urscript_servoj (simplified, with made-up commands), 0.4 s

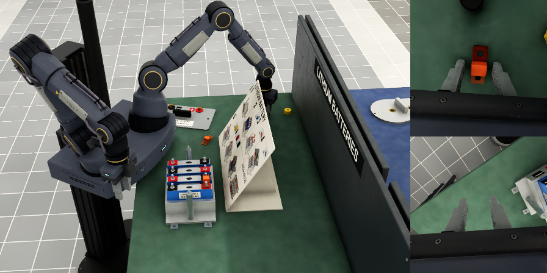R joints 23 -6 7 118 -21 64 -10, 305 -339 1095, 0 0 -100, -4 100 0, 33. L joints 32 40 -18 89 -4 37 -130, 386 526 864, 0 0 -100, 100 4 0, 42. Torso joints 584. Base. Camera 1038 -1144 2071, -39 70 -60, 88 47 -3
right: servoj([0.4075, -0.1126, 0.1291, 2.0631, -0.3615, 1.1167, -0.1690])
right: rq_move(178)
left: servoj([0.5594, 0.7066, -0.3219, 1.5618, -0.0699, 0.6506, -2.2620])
left: rq_move(157)
set_torso([0.584])
set_base([0.000, 0.000, 0.0000])

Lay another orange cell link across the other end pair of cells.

left: servoj([0.5589, 0.7084, -0.3219, 1.5569, -0.0700, 0.6550, -2.2612])
left: rq_move(255)
